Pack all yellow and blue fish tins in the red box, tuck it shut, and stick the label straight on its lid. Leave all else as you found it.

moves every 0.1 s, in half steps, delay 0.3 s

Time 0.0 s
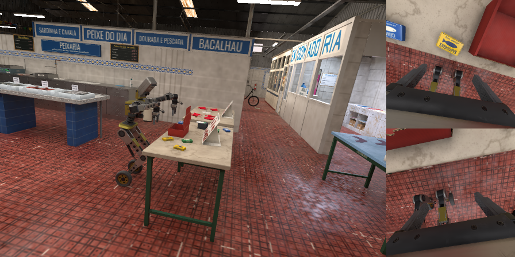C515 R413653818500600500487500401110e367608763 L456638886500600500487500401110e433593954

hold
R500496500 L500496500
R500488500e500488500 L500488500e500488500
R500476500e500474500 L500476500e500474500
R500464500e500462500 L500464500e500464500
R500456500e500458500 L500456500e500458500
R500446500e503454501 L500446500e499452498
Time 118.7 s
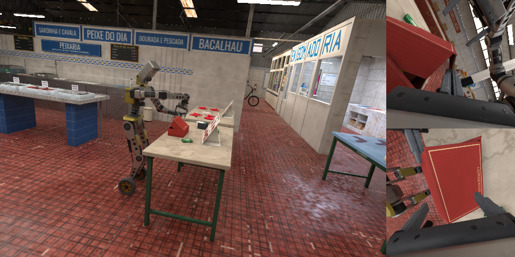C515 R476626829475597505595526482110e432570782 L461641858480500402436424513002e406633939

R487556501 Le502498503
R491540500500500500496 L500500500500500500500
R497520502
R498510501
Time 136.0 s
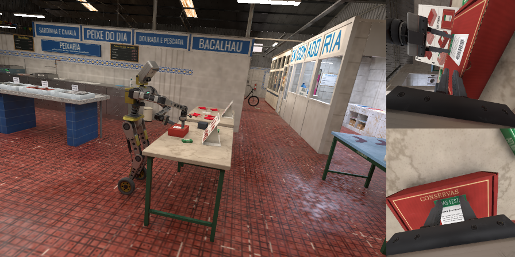C515 R488659823501600500480500402041e429583783 L464655845595526480475597505010e430624925

R438510512e492484470
R436510513
R438510512
R445510512
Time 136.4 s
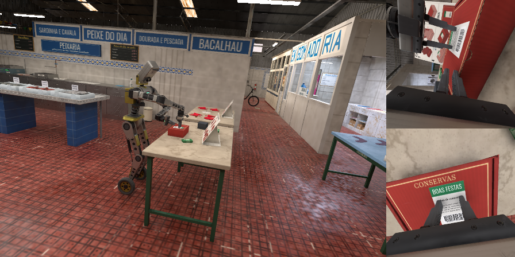C515 R478659825502600500480500402041e428581777 L464656847595525480475597505009e429625925

R461508508
R477508504 L498506501
R489508501
hold
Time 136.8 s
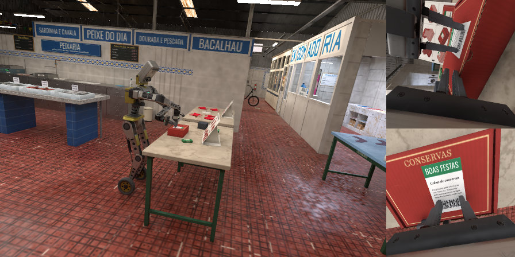C515 R466660827501600500481500402041e427578772 L464656847595525480476597505009e429624925

hold
hold
R495474498 L501478511501500502503
R494442494501502502510 L505450525501500502518
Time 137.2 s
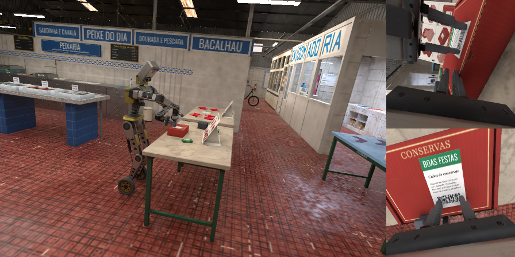C515 R465660827501600500481500402041e427578772 L464656847595525480476597505009e429624925

R499424478 L509442550
R496430456501500502515e481452458 L516456574500500500516
R496434438e473454447 L519464588
R494438428498500501515 L520464590500498500517
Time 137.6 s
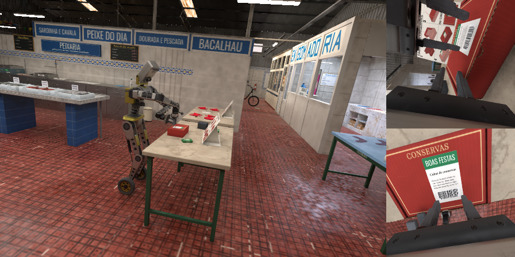C515 R464650825501600500480500402051e426573768 L465649852595526480475597505027e430620932

R493442426 L519466588
R494450432 L517470580500500500500
R496468456 L511482553
R498484480 L505492525
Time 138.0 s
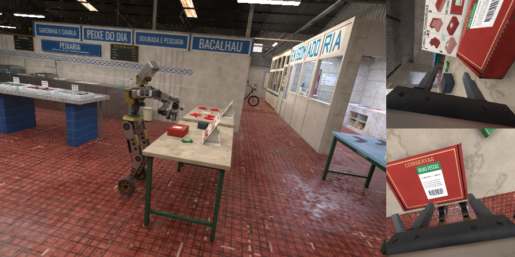C515 R462637811500600500480500402080e419565756 L469641871595526481475597505060e425608951

hold
hold
hold
hold
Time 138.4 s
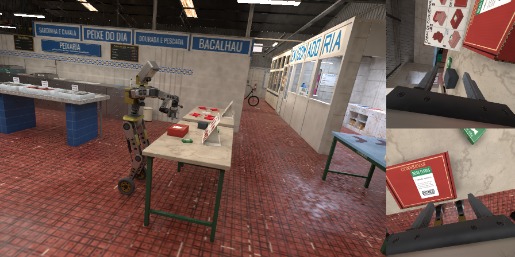C515 R462632805500600500480500402080e416563752 L470638879595526480474597505060e421602958

hold
hold
hold
hold
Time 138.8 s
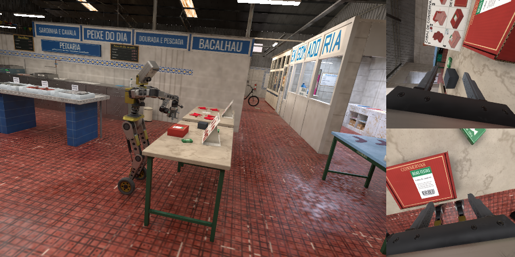C515 R462632805500600500480500402080e416563752 L470638879595526480475597505060e421602958

hold
hold
hold
hold
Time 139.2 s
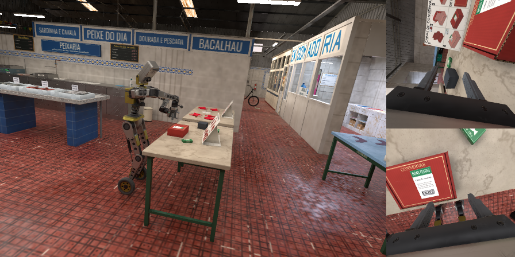C515 R462632805500600500480500402080e416563752 L470638879595526481475597505060e421602958

done
